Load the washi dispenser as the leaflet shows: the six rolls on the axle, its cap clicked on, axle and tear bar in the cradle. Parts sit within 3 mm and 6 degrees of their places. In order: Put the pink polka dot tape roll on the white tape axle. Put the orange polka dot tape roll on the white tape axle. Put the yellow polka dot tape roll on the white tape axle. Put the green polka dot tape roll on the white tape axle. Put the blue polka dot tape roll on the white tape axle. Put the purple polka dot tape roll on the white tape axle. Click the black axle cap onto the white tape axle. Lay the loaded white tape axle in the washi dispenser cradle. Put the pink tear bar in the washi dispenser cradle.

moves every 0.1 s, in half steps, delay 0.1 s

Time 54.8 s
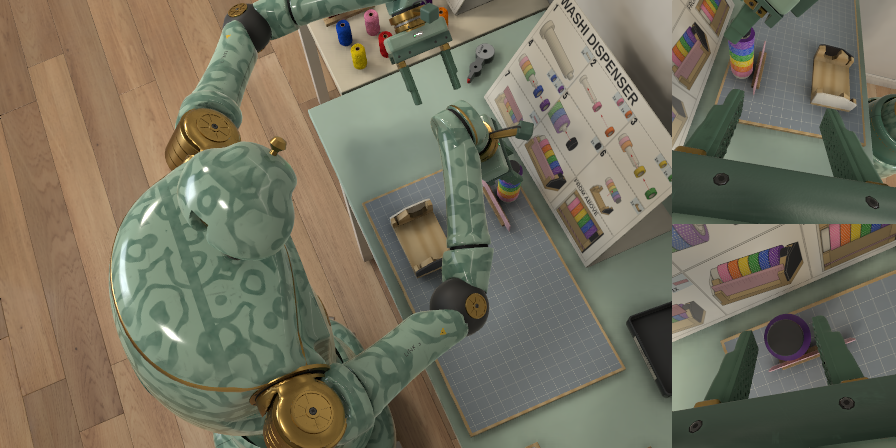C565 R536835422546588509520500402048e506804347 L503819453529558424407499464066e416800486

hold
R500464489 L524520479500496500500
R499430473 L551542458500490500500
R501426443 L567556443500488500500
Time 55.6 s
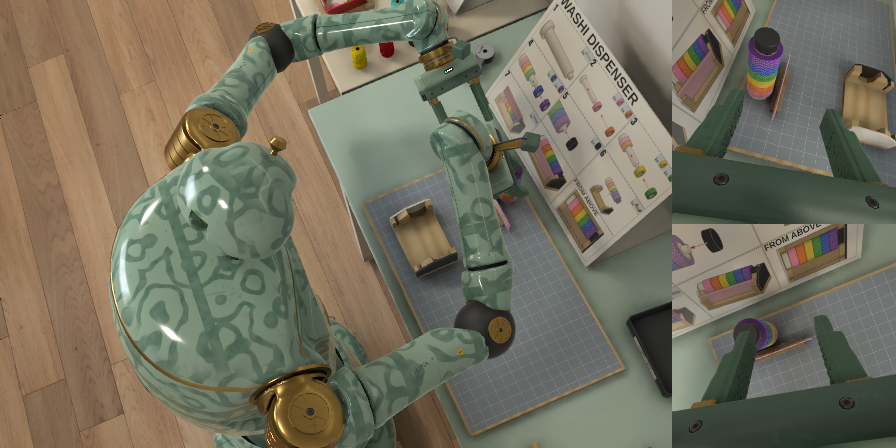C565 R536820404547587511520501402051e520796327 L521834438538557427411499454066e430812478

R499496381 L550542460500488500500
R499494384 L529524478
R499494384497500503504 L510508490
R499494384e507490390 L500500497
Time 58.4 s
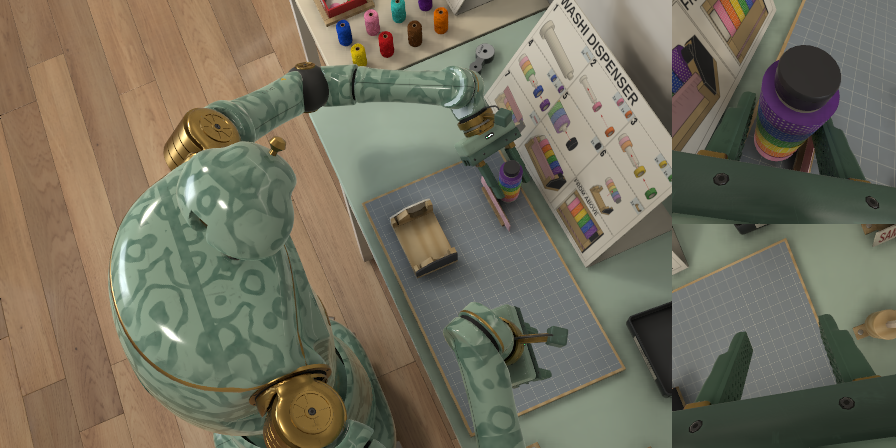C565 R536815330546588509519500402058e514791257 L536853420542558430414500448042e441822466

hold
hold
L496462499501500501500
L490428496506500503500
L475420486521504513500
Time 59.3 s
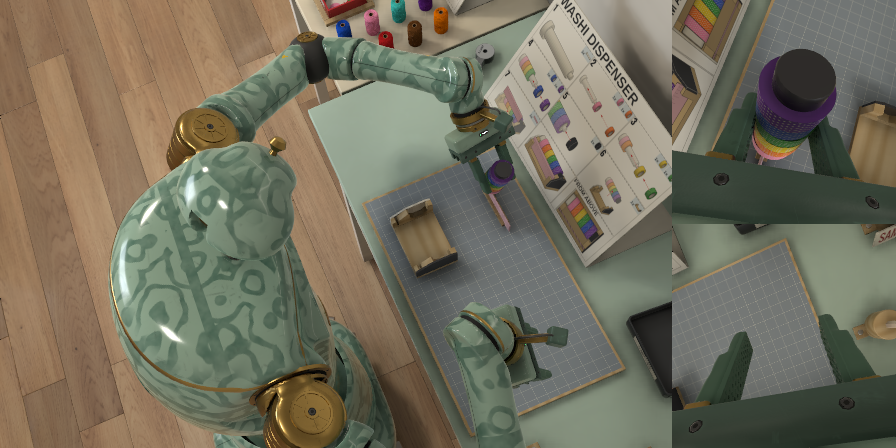C565 R536815330546588509519500402058e514791257 L525839415526584452412500452042e447804473

L437512472558508530500
L438510474558508530500
L439510475558508530500
L438508477558508530500
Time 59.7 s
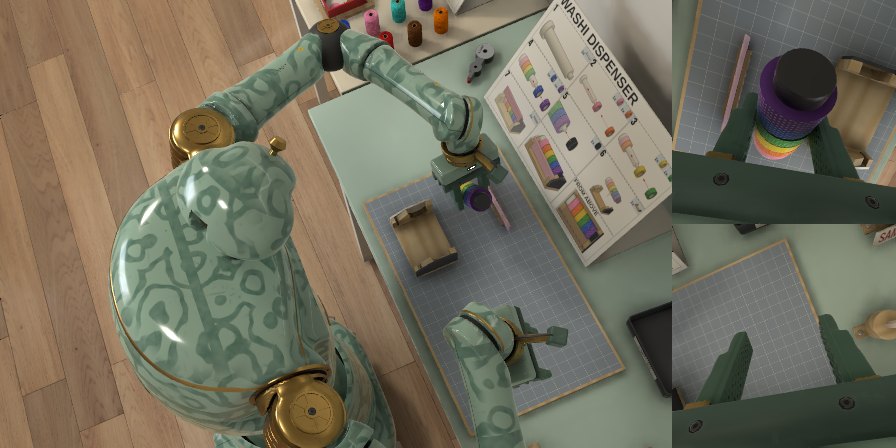C565 R536815330546588509519500402058e514791257 L513841409506599489410500456042e459791467

L438506477559508529500
L438506477559508526500
L442510478556508526500
L452520482546506522500
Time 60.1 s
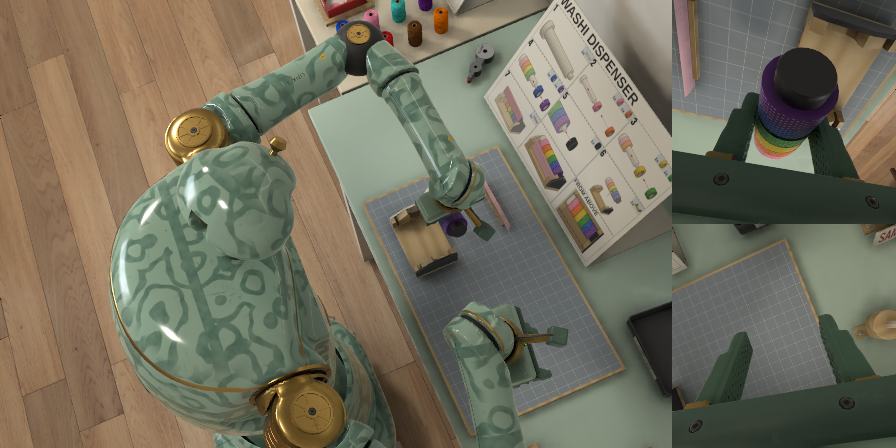C565 R536815330546588509519500402058e514791257 L500843405488595530408500461042e474777451

L465530484535504516500
L479532490521502507500
L490526496508502503500
L497514500
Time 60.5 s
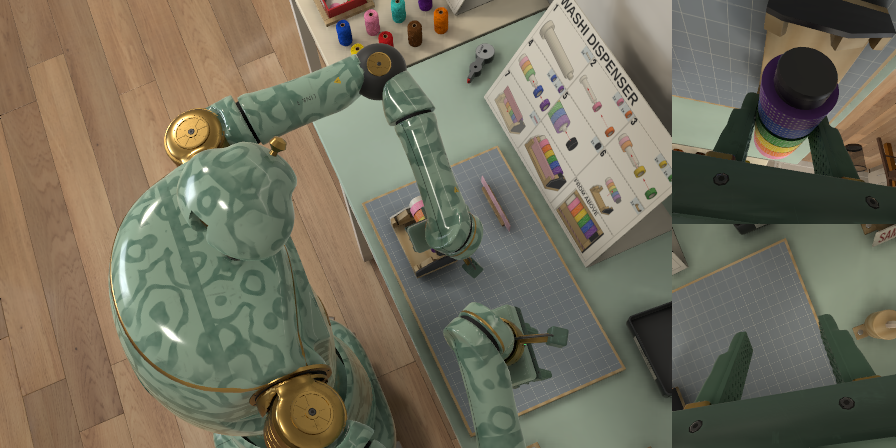C565 R536815330546588509519500402058e514791257 L496849403482587546407500463042e479776440

L499504501500500500500
hold
hold
hold
L497500503
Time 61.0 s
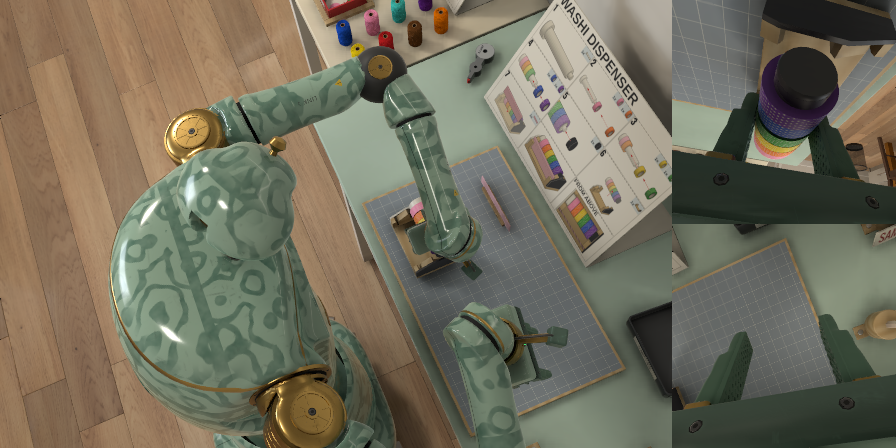C565 R536815330546588509519500402058e514791257 L496850403482587546407500463042e479777440

L494500506
L493502507
L496504507
L497506503
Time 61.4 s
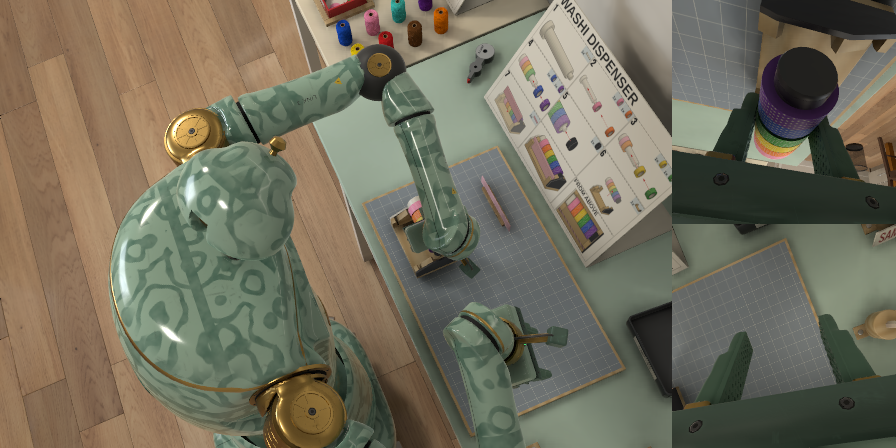C565 R536815330546588509519500402058e514791257 L495850404482587546407500463042e478777441

L499508501
L500510500
L499510501
L499510501
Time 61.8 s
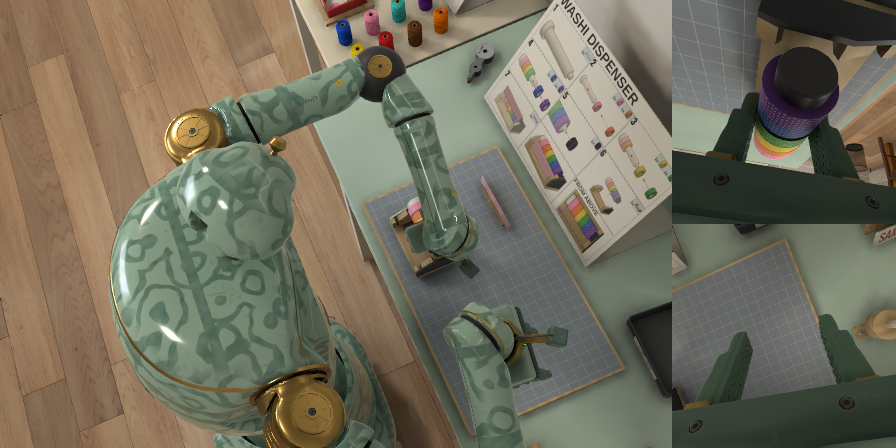C565 R536815330546588509519500402058e514791257 L495853404482587546407500463042e478779441

L499508501
L499508499501498501500
L499510499e501514496
L499510499503500500500e501514496
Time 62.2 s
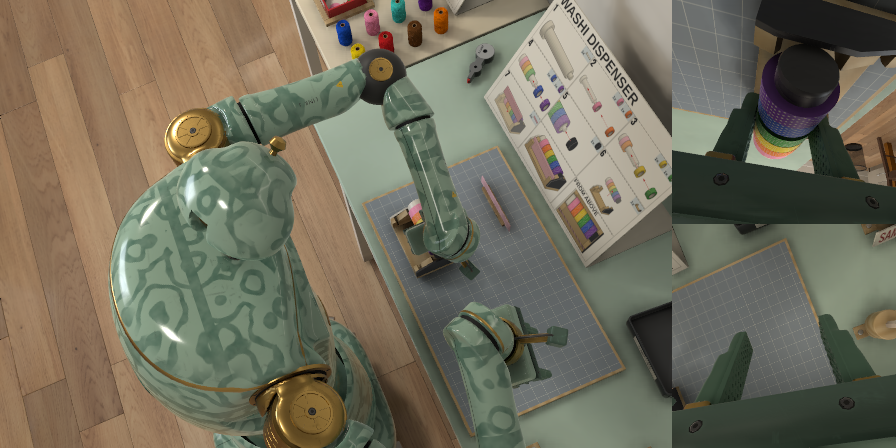C565 R536815330546588509519500402058e514791257 L494855404481586547407500462042e478781440

L499508501503500500500
L500508500504500501500
L499510499506500503500
L499510499506500503500
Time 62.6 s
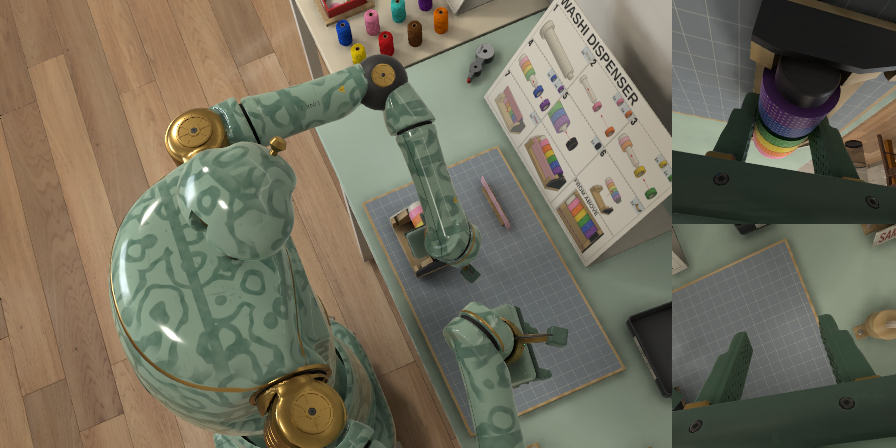C565 R536815330546588509519500402058e514791257 L494857404480585550407500463042e479783438

L499508499504500501500
L500508500504500501500
L500508500504502501500
L500504500504502501500
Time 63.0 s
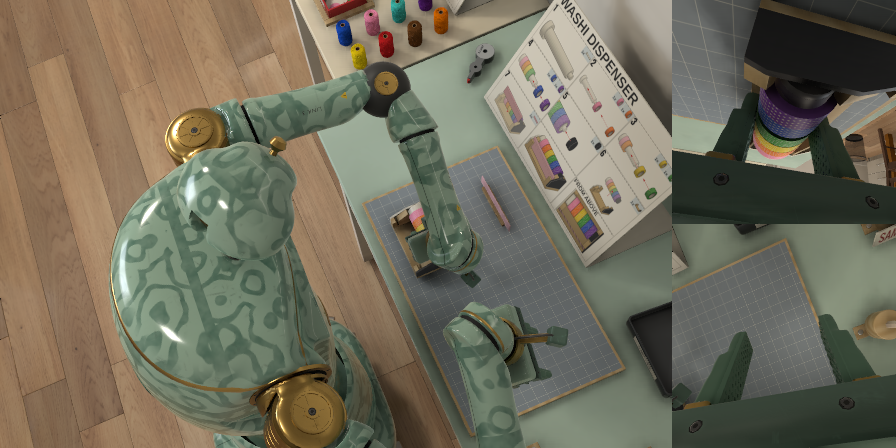C565 R536815330546588509519500402058e514791257 L495859404479582553407500463042e480784436

L500498500500500500500
hold
hold
hold
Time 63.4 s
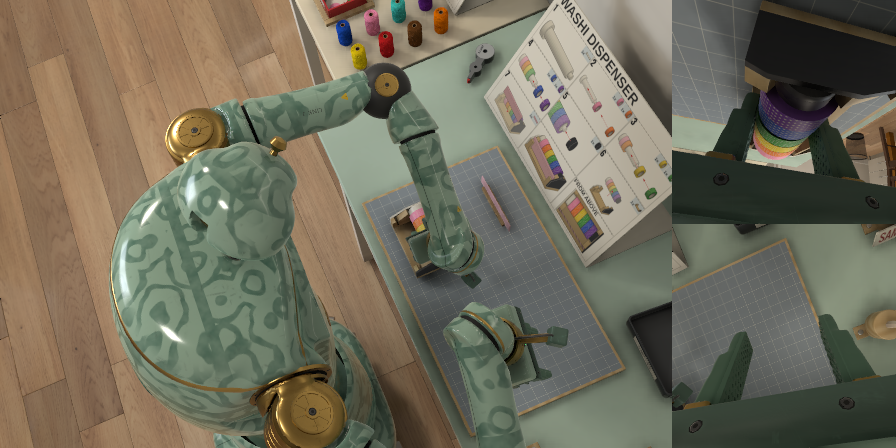C565 R536815330546588509519500402058e514791257 L495859404479583552407500463042e480784436

hold
hold
hold
L497500500500500500514
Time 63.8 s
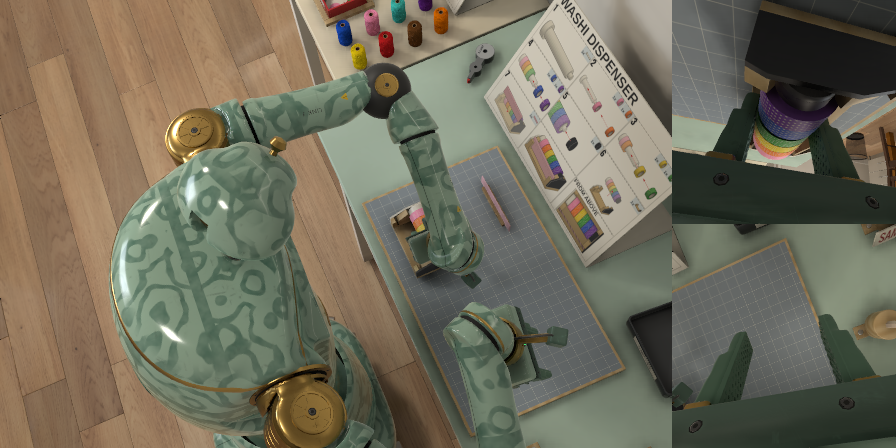C565 R536815330546588509519500402058e514791257 L495859404479583552407500463042e480784436

hold
hold
hold
L500484500
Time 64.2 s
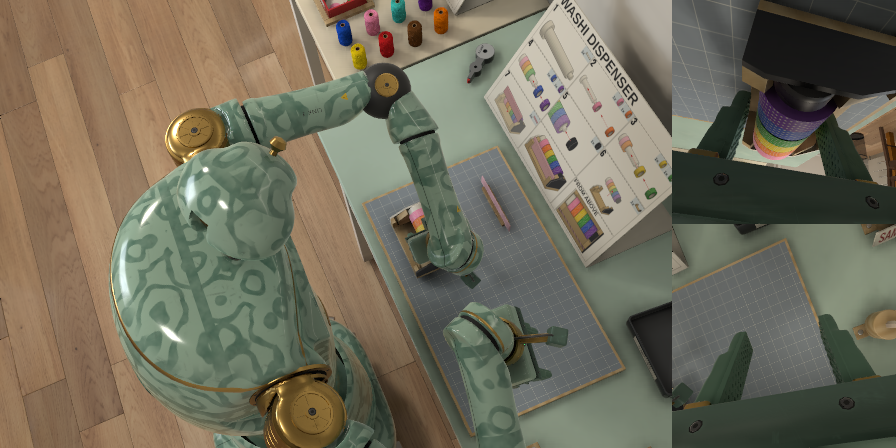C565 R536815330546588509519500402058e514791257 L494859404479582552407500463056e480784436

L500450500
L500418500
L500398500
L511398506500500500493e490422507
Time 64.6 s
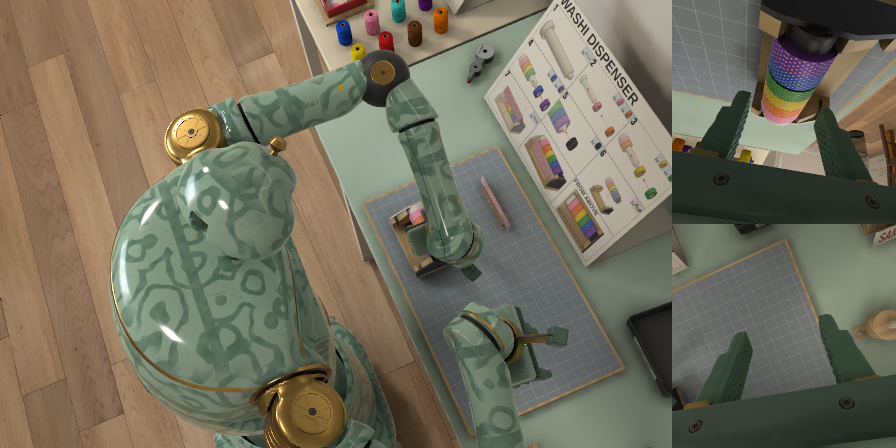C565 R536815330546588509519500402058e514791257 L495844404479583552407500463056e480771437

L539414517496500499500
L566442531494500497485
L587480538492500497500
L597512542492502497490
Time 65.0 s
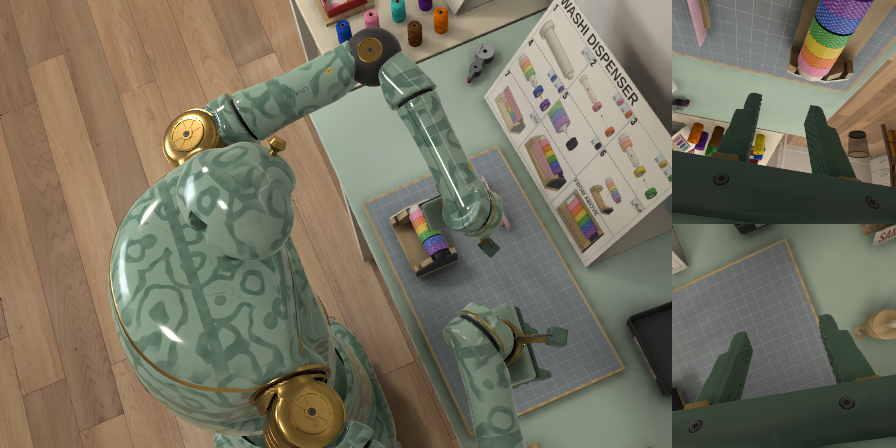C565 R536815330546588509519500402058e514791257 L507832410481585549407500463038e478765440

L598532544492502497500e508568500
L589540539493500496496
L566548531494500494500
L542542520
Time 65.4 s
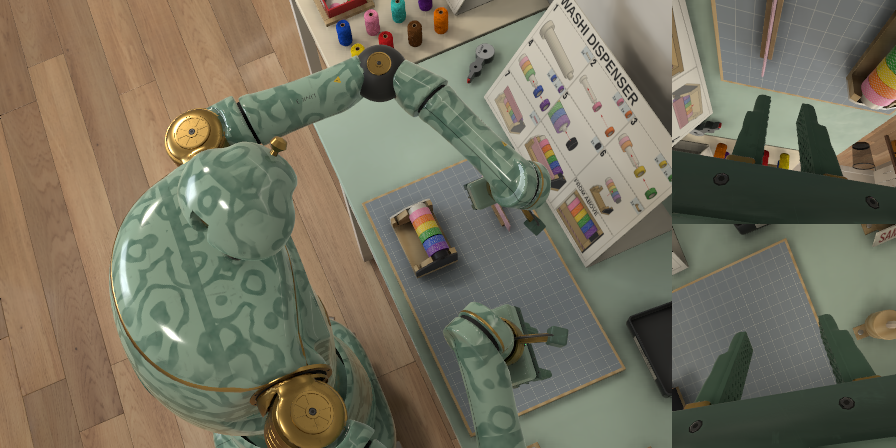C565 R537815330546588509519500402058e514791257 L525840418481588544407499463024e480778438

L518524507
L504508501
hold
hold
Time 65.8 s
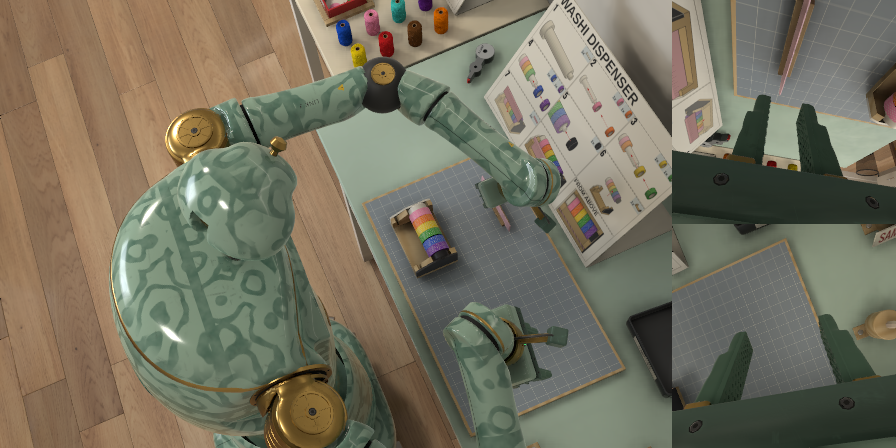C565 R536815330546588509519500402058e514791257 L527843419483588544407500463024e480781437

L499528504
L497554508
L497564508
L497558506499500499500
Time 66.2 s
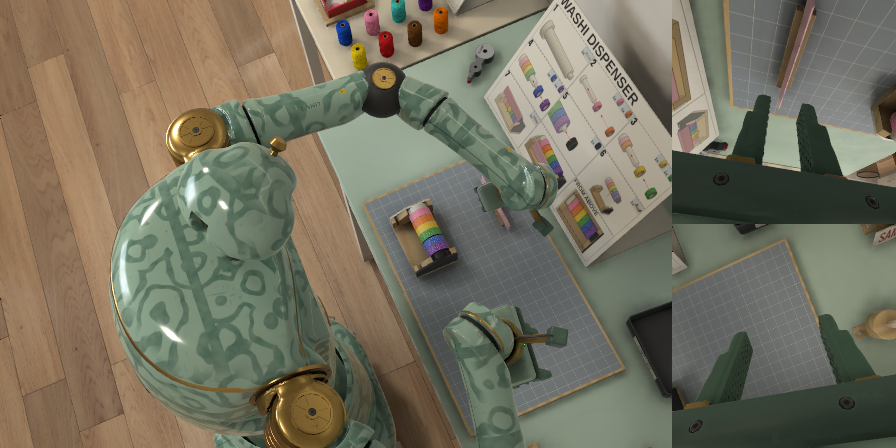C565 R536815330546588509519500402058e514791257 L527852421483588544407500463024e479788437

L499550501
L499540501
L499524499
hold
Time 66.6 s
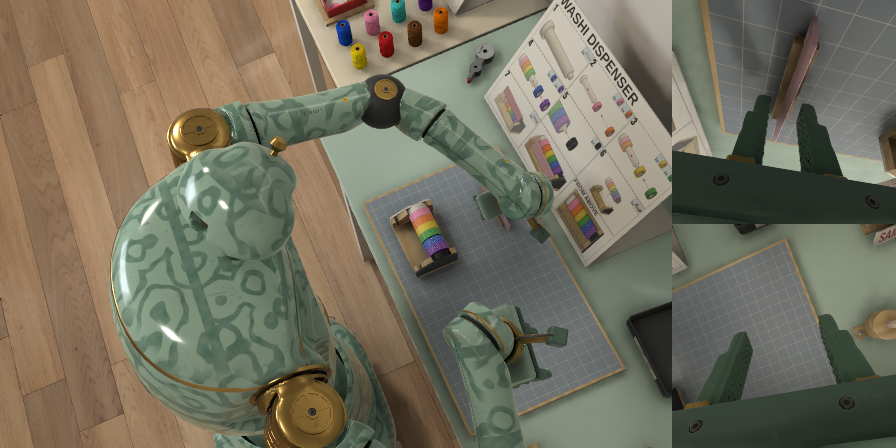C565 R536815330546588509519500402058e514791257 L527860421483588544407500463024e478793436

hold
L499498501500500500476
hold
hold
hold
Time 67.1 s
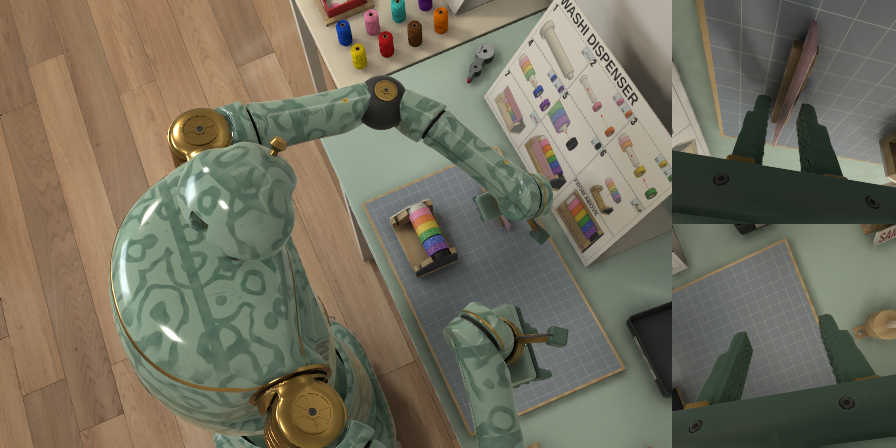C565 R536815330546588509519500402058e514791257 L527860421483588544407500463024e478794436

hold
hold
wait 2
L500498500500500500510
L500498500500500500509
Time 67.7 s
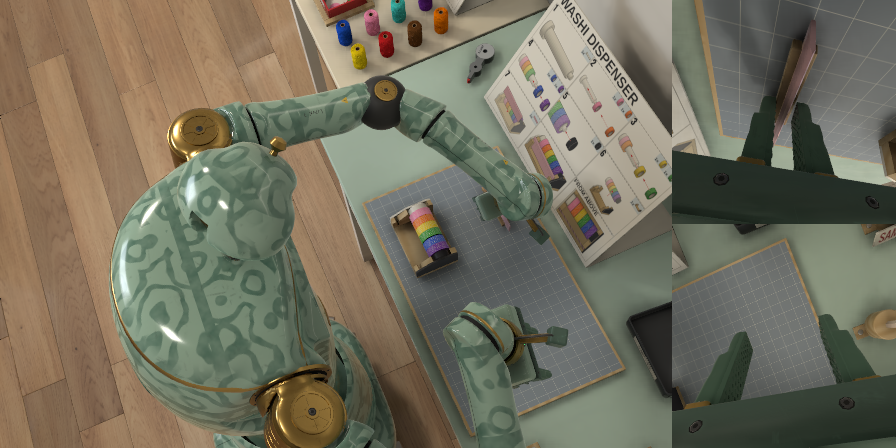C565 R536815330546588509519500402058e514791257 L527860421483588544407500463016e478793436

hold
hold
L499488499
L499466499
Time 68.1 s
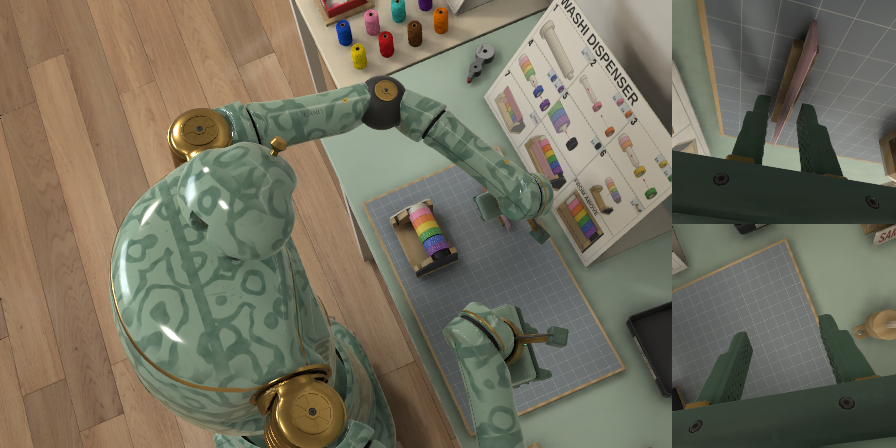C565 R536815330546588509519500402058e514791257 L527860421483588544407500464025e479793436

L499446501
L499438501
L497440500
L499446499
